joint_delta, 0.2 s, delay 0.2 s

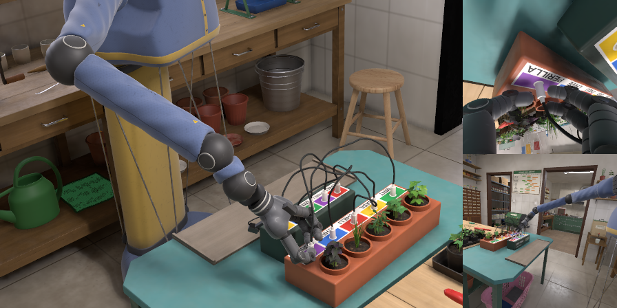R joints 75 67 -100 74 -28 18 -1, 908 -618 875, 53 39 -75, -34 91 23, 21, tips 0 -22 159, 15 22 160, -15 21 160. Torso joints 796. Base. Camera 1500 -1843 1878, -49 73 -47, 85 52 -7

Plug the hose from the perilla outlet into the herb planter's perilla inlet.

R505521503516492503494503t500498500i500501500m500501500 B500500500
